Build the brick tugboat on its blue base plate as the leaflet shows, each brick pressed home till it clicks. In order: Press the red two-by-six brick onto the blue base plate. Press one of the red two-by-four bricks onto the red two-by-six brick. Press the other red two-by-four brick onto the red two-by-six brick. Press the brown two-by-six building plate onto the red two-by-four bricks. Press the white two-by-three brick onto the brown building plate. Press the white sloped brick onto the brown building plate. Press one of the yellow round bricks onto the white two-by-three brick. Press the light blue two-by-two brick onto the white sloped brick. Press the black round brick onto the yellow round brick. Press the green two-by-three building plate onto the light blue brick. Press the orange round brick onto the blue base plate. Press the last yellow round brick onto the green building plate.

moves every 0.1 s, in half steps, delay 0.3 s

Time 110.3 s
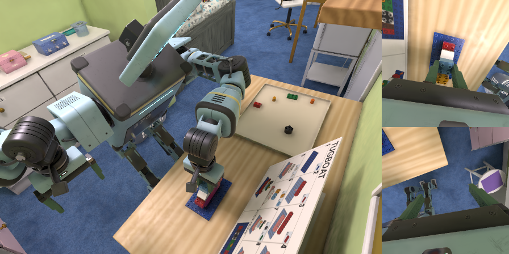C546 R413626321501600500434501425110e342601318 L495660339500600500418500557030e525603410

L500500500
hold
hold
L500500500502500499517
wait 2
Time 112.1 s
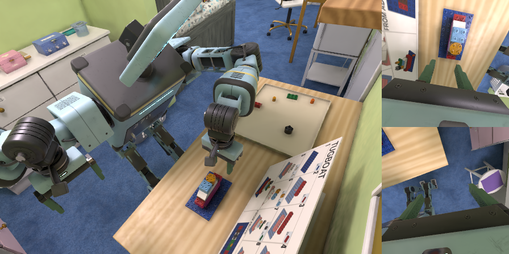C546 R414626321501600500434501425110e342601318 L515651354500600500424500565047e542598429

L587524568502512499500
L587526568502512499500
L587526568500514500500
L587526568500514500500
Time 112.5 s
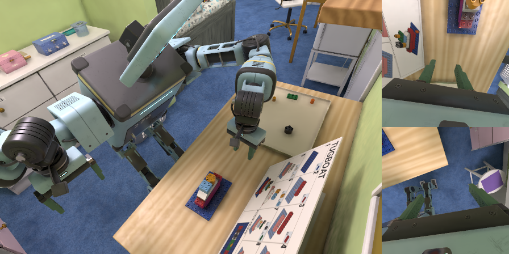C546 R413626321501600500434501425110e342601318 L534655370500600500432500573047e553602447

L586526569500514500500e517518570
L585524567500514500500e512514568
L587524568499514498500e508516565
L585526567499514498500e507518559
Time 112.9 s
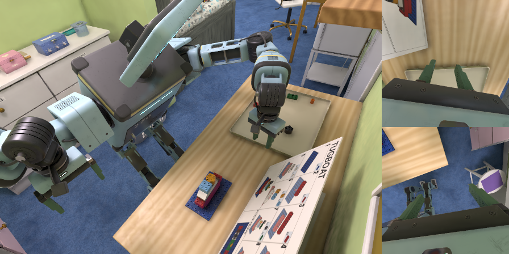C546 R413626321501600500434501425110e342601318 L553661385500600500440500580047e558607464

L579524563500512500500e502514552
L570520555502512499500e499514542
L556516543501514497500
L540512531499512498500
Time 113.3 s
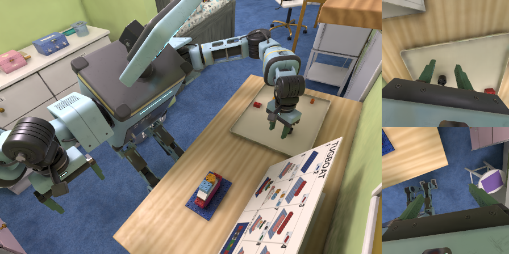C546 R414626321501600500434501425110e342601318 L572667400500600500449500586047e559611477

L526508521500508500500
L514504510500504500500
L505502503
hold
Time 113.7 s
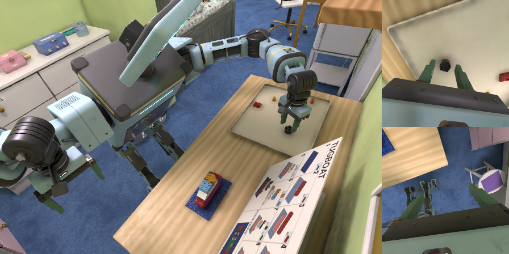C546 R413626321501600500434501425110e342601318 L583670409500600500457500590047e559613482

hold
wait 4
L500510500
L499522498
L500526500
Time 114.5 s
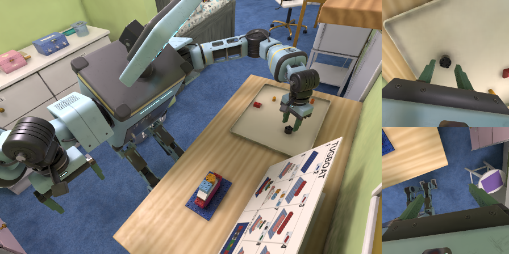C546 R413626321501600500434501425110e342601318 L584670410500600500458500591047e559613482

L500522500
L500518500
L500512500
L500506500
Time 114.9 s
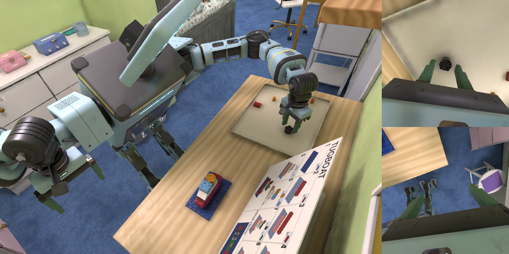C546 R414626321501600500434501425110e342601318 L584675410500600500458500591047e560615482

hold
hold
hold
L500500500500500500460
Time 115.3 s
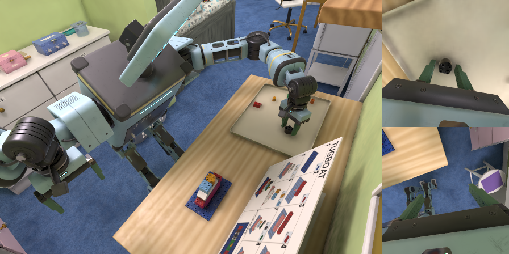C546 R413626321501600500434501425110e342601318 L584677410500600500458500591047e560616482

L500500500500500500460
L500500500500500500460
L500500500500500500466
hold
hold
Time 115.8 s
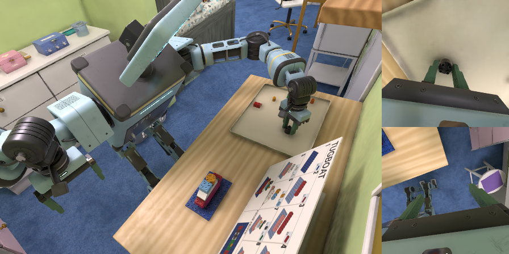C546 R413626321501600500434501425110e342601318 L584677410500600500458500591031e560616482

L500490500
L500470500
L489454491
L469444476500496500500
L447446459500490500500e500470473
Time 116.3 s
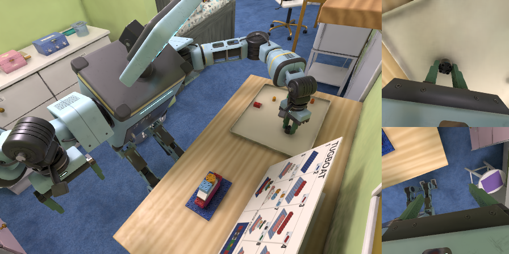C546 R414626321501600500434501425110e342601318 L584675410500600500458500591030e559615482

L425458443502486499500e497468457
L411468434503482501500
L409472433501482502500
L410470430498482501500
